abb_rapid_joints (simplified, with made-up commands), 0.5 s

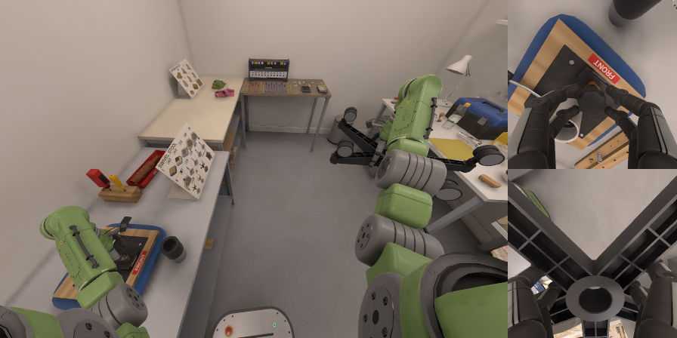R joints 35 64 32 17 120 148 115, 583 -550 1091, 0 0 -100, 86 -51 0, 118, tips 17 -64 145, 18 70 144, -18 46 146, -18 -40 146. L joints 44 -19 83 37 44 -126 30, 388 487 852, 0 1 -100, -87 -49 0, 38, tips 18 27 147, 18 -27 146, -18 -27 147, -18 28 146. Torso joints 692. Base. Camera 117 -11 1541, 70 -7 -71, -10 -100 0
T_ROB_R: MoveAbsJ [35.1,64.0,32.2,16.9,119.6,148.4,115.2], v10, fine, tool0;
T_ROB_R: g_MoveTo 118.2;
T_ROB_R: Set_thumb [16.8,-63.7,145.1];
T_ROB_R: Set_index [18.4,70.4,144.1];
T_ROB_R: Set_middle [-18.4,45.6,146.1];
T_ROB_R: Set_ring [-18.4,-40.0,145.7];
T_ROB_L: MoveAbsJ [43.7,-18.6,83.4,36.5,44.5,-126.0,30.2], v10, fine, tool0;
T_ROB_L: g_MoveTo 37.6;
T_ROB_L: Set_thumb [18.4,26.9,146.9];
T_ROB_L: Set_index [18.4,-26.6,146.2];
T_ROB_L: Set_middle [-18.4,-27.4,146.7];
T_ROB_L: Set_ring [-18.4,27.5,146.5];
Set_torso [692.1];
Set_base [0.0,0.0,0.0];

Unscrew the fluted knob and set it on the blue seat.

T_ROB_R: MoveAbsJ [34.8,63.9,33.3,16.3,118.4,148.7,115.0], v10, fine, tool0;
T_ROB_R: g_MoveTo 103.1;
T_ROB_R: Set_thumb [18.8,-8.9,140.1];
T_ROB_R: Set_index [11.4,-1.6,137.6];
T_ROB_R: Set_middle [-22.4,-29.3,106.1];
T_ROB_R: Set_ring [-21.4,28.9,108.2];
T_ROB_L: MoveAbsJ [43.9,-18.1,83.1,36.2,44.8,-126.3,28.5], v10, fine, tool0;
T_ROB_L: g_MoveTo 28.4;
T_ROB_L: Set_thumb [18.4,20.9,146.9];
T_ROB_L: Set_index [18.4,-22.6,146.2];
T_ROB_L: Set_middle [-18.4,-22.4,146.7];
T_ROB_L: Set_ring [-18.4,22.5,146.5];
Set_base [0.2,-0.1,0.0];
